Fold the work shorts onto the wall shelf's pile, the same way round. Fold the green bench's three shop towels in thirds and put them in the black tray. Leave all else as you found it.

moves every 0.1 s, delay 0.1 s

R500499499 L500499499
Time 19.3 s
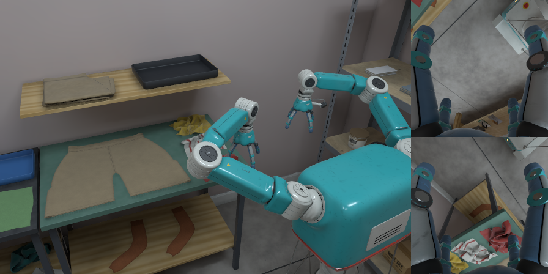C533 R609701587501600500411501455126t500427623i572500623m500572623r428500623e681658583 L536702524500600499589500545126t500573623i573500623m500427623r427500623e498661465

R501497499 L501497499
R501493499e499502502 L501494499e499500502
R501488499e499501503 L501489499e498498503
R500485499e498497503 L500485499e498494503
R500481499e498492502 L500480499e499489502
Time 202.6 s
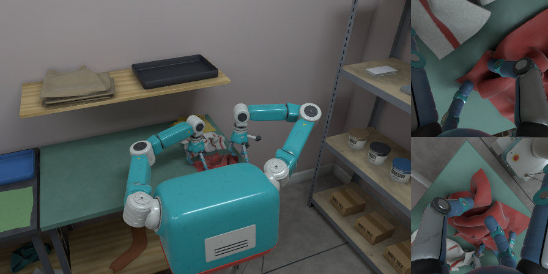C533 R540736578500600500407500464024t500481623i594500611m500518623r408500612e613685573 L490759592500600500586500551031t500523622i593500611m500479622r404500608e434714547

Lt500484494i498500501m500520491r505500504
Lt500485493i496500503m500521489r505500504
Lt500492497i496500503m500511495r505500504
Lt500499501i497500502m500501501r505500504
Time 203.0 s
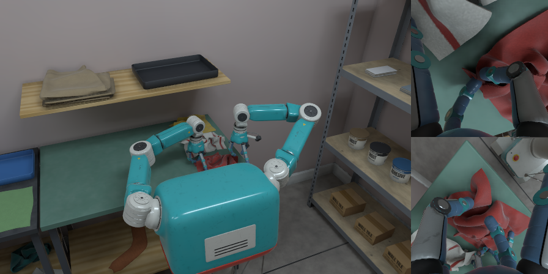C533 R540736578500600500407500464024t500481623i594500611m500518623r408500612e613685573 L489760592500600500586500551000t500509617i588500616m500496615r408500612e434714547

Lt500502502m500497503r505500504
Lt500500501m500499502r506500504
Lt500499501i501500499m500500502r506500504
Li503500498m500500502
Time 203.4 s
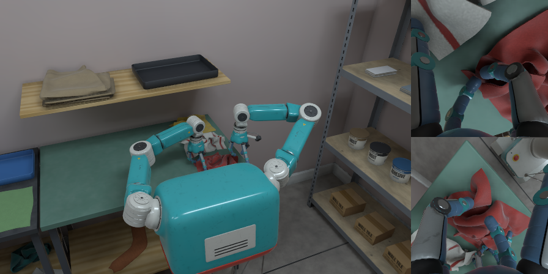C533 R540736578500600500407500464024t500481623i594500611m500518623r408500612e613685573 L490760592500600500586500551003t500510619i583500619m500494618r415500617e434714547

L500498499t500500501m500498502r499500500
Lt500503503i514500489m500493504r488500491
Lt500500501i513500490m500498501r489500492
Lt500496499i508500494m500504498r494500495
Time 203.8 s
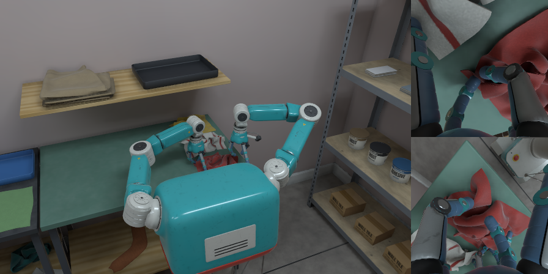C533 R540736578500600500407500464024t500481623i594500611m500518623r408500612e613685573 L489759592500600500586500551006t500510621i589500615m500491621r409500613e434714547

Lt500495498i501500499m500507496r501500501
Lt500494497i497500503m500509495r505500504
Lt500490495i496500503m500514491r505500504
Lt500490494i497500502m500516490r505500504
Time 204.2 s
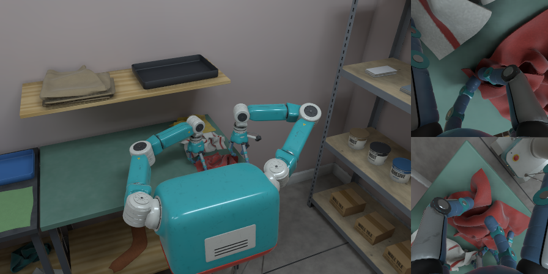C533 R540736578500600500407500464024t500481623i594500611m500518623r408500612e613685573 L489759592500600500586500551000t500507620i589500615m500493620r410500614e434714547

Lt500490494i497500502r504500503
Lt500489493i497500502m500517489
Li496500502
Lr501500501
Li497500502
Li495500502
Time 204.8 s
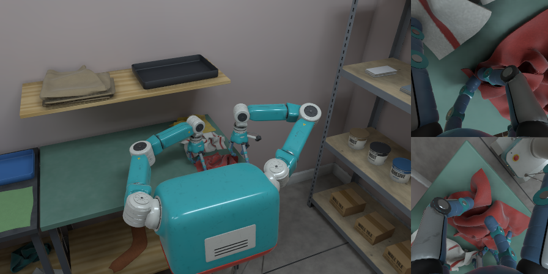C533 R540736578500600500407500464024t500481623i594500611m500518623r408500612e613685573 L489759592500600500586500551000t500506620i583500618m500493620r415500617e434714547

hold
Li497500501
Li496500502
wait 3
R498499498t500499500m500502500 L500494499
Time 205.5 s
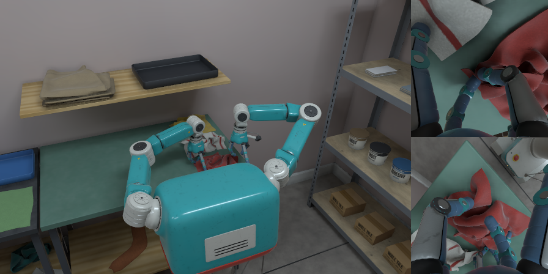C533 R540736578500600500407500464024t500481623i594500611m500518623r408500612e613685573 L489759592500600500586500551000t500506620i577500621m500493620r415500618e434714547

R495500497500499500500t500496500m500504500 L499488498500499500500
R491500495 L497482498500498500500
R488500493500498500500m500504500 L495479497500497500500
R486501492501497500500t500495500m500505500 L491479495500495500500
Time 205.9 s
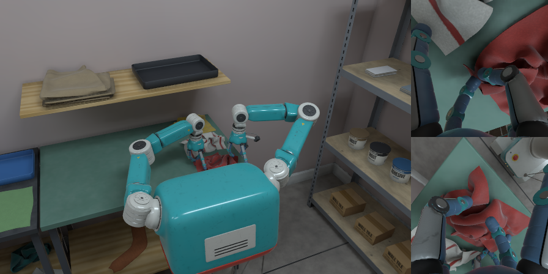C533 R537737577500600500407500463029t500478623i594500611m500521623r408500612e610685575 L489755592500600500585500552000t500506620i575500622m500493620r415500618e434712547

R485502492501496500500t500497500 L487482493500493500500
R484502492500496500500t500496500m500504500 L483487491500491500500
R484502492500496500500 L480492490500490500500e474492493
R483502492500495500500 L478495489500489500500
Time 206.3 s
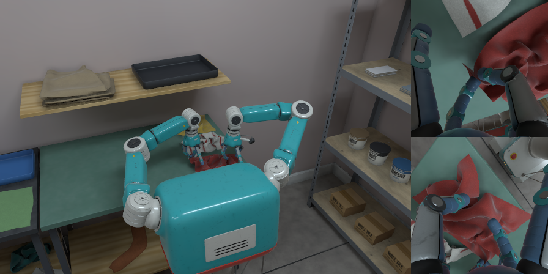C533 R531738574500600500409500459038t500474623i594500611m500526623r408500612e604684579 L483748589500600500580500560000t500506620i575500622m500493620r415500618e428709546

R483503491500495500500m500501500 L477495489500488500500
R484504492500495500500m500501500 L477496489499488500500e474495491
R484503493500494500500t500499500 L477496490499488500500e476488490
R484502492500494500500 L478495490500488500500
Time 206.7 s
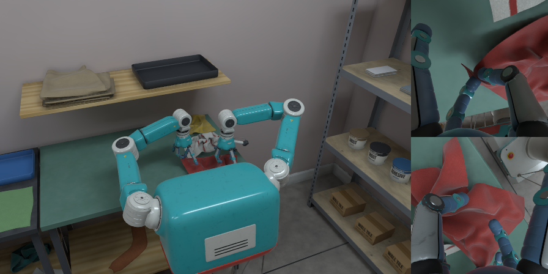C533 R523740571500600500412500452041t500473623i594500611m500527623r408500612e595684582 L473747585500600500568500573000t500506620i575500622m500493620r415500618e417706543

R484502491500495500500m500501500 L478495489500488500500
R484503492500495500500e481498504 L477496489500488500500
R484503493500495501500 L477496490500489500500
R485503493500495501500 L480496490500490500500
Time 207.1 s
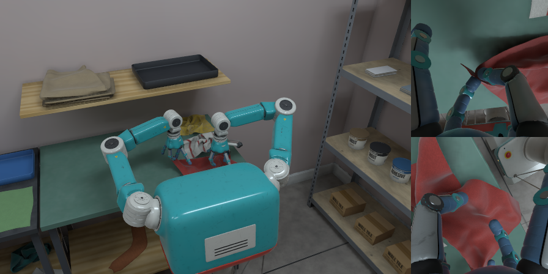C533 R515742568501600500417501444043t500472623i594500611m500528623r408500612e585683585 L462745580500600500552500586000t500506620i575500622m500493620r415500618e404703537

R488502493500495500500 L483496492500491500500
R491501495 L487497494499493500500
R493500496500498500500 L491497495499495500500
L496498497
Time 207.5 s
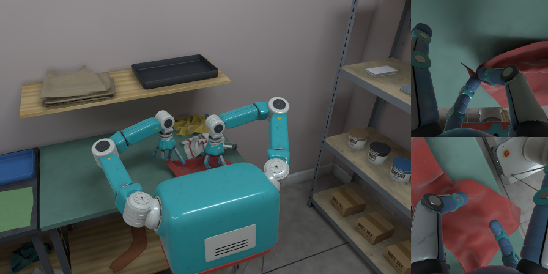C533 R510743565500600500420500439043t500472623i594500611m500528623r408500612e580684586 L455744577501600500541500591000t500506620i575500622m500493620r415500618e399703534

hold
hold
hold
hold
hold
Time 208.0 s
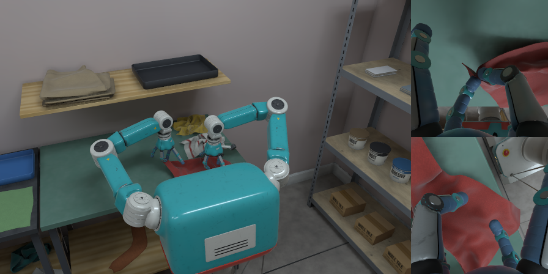C533 R510743565500600500421500439043t500472623i594500611m500528623r408500612e579684586 L455744577500600500540500592000t500506620i575500622m500493620r415500618e399703534

hold
L500498500
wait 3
R497499498 L499499501501499500500
R492499497 L496499503501497500500
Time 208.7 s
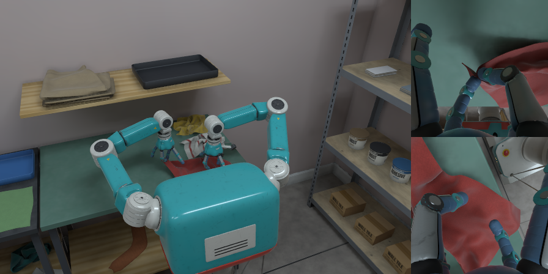C533 R510743565500600500421500439043t500472623i594500611m500528623r408500612e579684586 L455744577500600500540500592000t500506620i575500622m500493620r415500618e399703534

R486500495500501500500 L493500506500496500500
R483500494500502500500 L491500508500495500500
R480500493500502500500 L490501509500495500500
R479500492501502500500 L489500509500494500500
